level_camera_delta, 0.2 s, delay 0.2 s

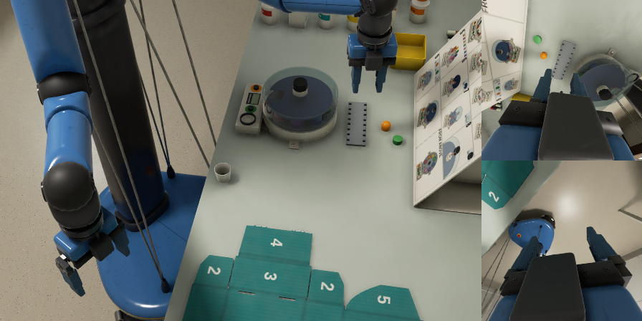R -297 969 624, 0 100 0, -66 0 -75, 94. L 224 965 1065, -1 100 0, -100 -1 1, 40. Base. Camera 1113, -4 75 66, 100 5 0

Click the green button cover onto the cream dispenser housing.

R500500500 L568533470500441500500 B500500500
